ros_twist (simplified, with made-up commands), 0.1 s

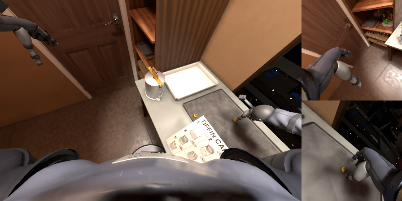R 350 -584 880, 0 0 -100, 45 -89 0, 27, tips 15 17 124, 15 76 125, 6 43 74, -10 40 66, -21 39 60. L 479 401 1243, 0 0 -100, -100 0 0, 96, tips 15 12 123, 21 -106 124, 4 -106 125, -13 -107 122, -28 -104 102. Base. Camera 117 -1 1484, 51 0 -86, 0 -100 0

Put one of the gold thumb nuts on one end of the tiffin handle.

right_twist: {linear: {x: -0.006, y: -0.007, z: -0.047}, angular: {x: 0.00, y: 0.00, z: 0.00}}
right_gripper: {position: 0.028}
right_thumb: {thumb_x: 0.000, thumb_y: 0.000, thumb_z: 0.000}
right_index: {index_x: 0.000, index_y: 0.000, index_z: 0.000}
right_middle: {middle_x: 0.000, middle_y: 0.000, middle_z: 0.000}
right_ring: {ring_x: 0.000, ring_y: 0.000, ring_z: 0.000}
right_little: {little_x: 0.000, little_y: 0.000, little_z: 0.000}
left_twist: {linear: {x: 0.000, y: 0.000, z: 0.000}, angular: {x: 0.00, y: 0.00, z: 0.00}}
left_gripper: {position: 0.096}
left_thumb: {thumb_x: 0.000, thumb_y: 0.000, thumb_z: 0.000}
left_index: {index_x: 0.000, index_y: 0.000, index_z: 0.000}
left_middle: {middle_x: 0.000, middle_y: 0.000, middle_z: 0.000}
left_ring: {ring_x: 0.000, ring_y: 0.000, ring_z: 0.000}
left_little: {little_x: 0.000, little_y: 0.000, little_z: 0.000}
cmd_vel: {linear: {x: 0.000, y: 0.000}, angular: {z: 0.00}}
